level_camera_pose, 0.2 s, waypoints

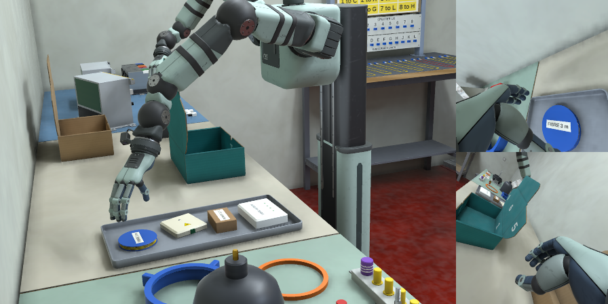R -241 335 1903, 8 95 -31, -34 -26 -90, 26, tips 12 20 105, 18 59 106, 4 58 106, -11 59 102. L -230 450 1102, 0 100 -1, 44 1 90, 81, tips 13 15 100, 18 -97 99, 3 -97 101, -11 -98 98. Base. Camera 537, -2 29 96, 100 5 0
R440584726508595469466474410026t500500500i500500500m500500500r500500500 L443613525500600499544501590081t500500500i500500500m500500500r500500500 B500500500

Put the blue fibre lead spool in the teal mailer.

R440584726508595469466474410025t501501500i500499500m499500500 L443623525500600499544501590081t500496501i500503501
